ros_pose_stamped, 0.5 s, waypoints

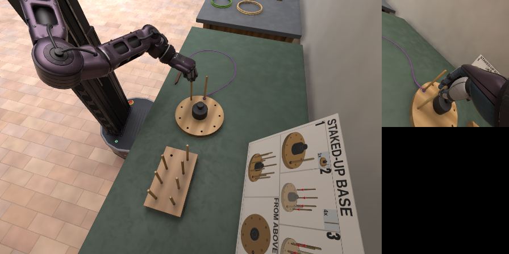R 474 -196 146, 21 0 -98, 97 -9 21, 0, tips 13 35 105, 21 47 106, 5 44 105, -8 35 51, -18 34 46. Base. Camera 529 -703 628, -5 51 -86, 99 11 1
pose: {position: {x: 0.4736, y: -0.1963, z: 0.1464}, orientation: {x: 0.734, y: 0.671, z: 0.078, w: 0.073}}
gripper: {position: 0.0000}
thumb: {thumb_x: 0.0128, thumb_y: 0.0345, thumb_z: 0.1049}
index: {index_x: 0.0206, index_y: 0.0470, index_z: 0.1063}
middle: {middle_x: 0.0053, middle_y: 0.0435, middle_z: 0.1055}
ring: {ring_x: -0.0084, ring_y: 0.0347, ring_z: 0.0511}
little: {little_x: -0.0176, little_y: 0.0340, little_z: 0.0465}
base: {forward: 0.0000, left: 0.0000, turn_left: 0.000}

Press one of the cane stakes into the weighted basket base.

pose: {position: {x: 0.4741, y: -0.1963, z: 0.1392}, orientation: {x: 0.734, y: 0.671, z: 0.078, w: 0.072}}
thumb: {thumb_x: 0.0133, thumb_y: 0.0405, thumb_z: 0.1031}
index: {index_x: 0.0193, index_y: 0.0422, index_z: 0.1046}
middle: {middle_x: 0.0052, middle_y: 0.0416, middle_z: 0.1046}
ring: {ring_x: -0.0085, ring_y: 0.0343, ring_z: 0.0516}
little: {little_x: -0.0173, little_y: 0.0340, little_z: 0.0465}
base: {forward: -0.0001, left: -0.0001, turn_left: 0.000}
